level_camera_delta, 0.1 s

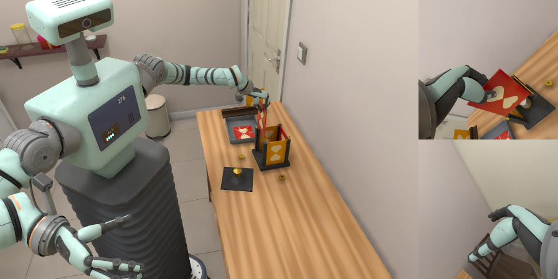R -150 426 270, 90 27 35, 36 -1 -93, 81, tips 13 -10 103, 18 89 104, 3 90 105. L 176 715 1052, 13 99 3, -98 13 -14, 0, tips 13 -35 104, 20 -44 105, 6 -44 105. Base. Camera 1008, -4 63 77, 100 6 0

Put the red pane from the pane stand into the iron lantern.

R500500500 L500505500500499500500t505466478i495519490m498518488 B500500500
